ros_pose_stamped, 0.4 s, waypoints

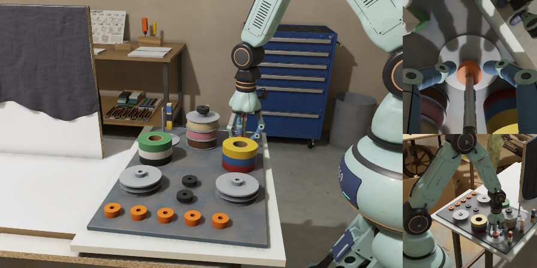R 350 -177 102, 0 0 -100, -27 96 0, 43, tips 0 -30 147, 26 15 147, -25 15 146. Base. Camera 411 840 554, 6 -91 -41, -100 -7 2
pose: {position: {x: 0.3495, y: -0.1773, z: 0.1022}, orientation: {x: 0.135, y: -0.991, z: 0.000, w: 0.002}}
gripper: {position: 0.0430}
thumb: {thumb_x: 0.0000, thumb_y: -0.0298, thumb_z: 0.1467}
index: {index_x: 0.0258, index_y: 0.0148, index_z: 0.1467}
middle: {middle_x: -0.0251, middle_y: 0.0146, middle_z: 0.1461}
base: {forward: 0.0000, left: 0.0000, turn_left: 0.000}

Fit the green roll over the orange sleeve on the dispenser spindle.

pose: {position: {x: 0.3622, y: -0.1724, z: 0.1955}, orientation: {x: 0.135, y: -0.991, z: 0.000, w: 0.002}}
gripper: {position: 0.1019}
thumb: {thumb_x: 0.0000, thumb_y: -0.0589, thumb_z: 0.1467}
index: {index_x: 0.0516, index_y: 0.0292, index_z: 0.1467}
middle: {middle_x: -0.0518, middle_y: 0.0293, middle_z: 0.1470}
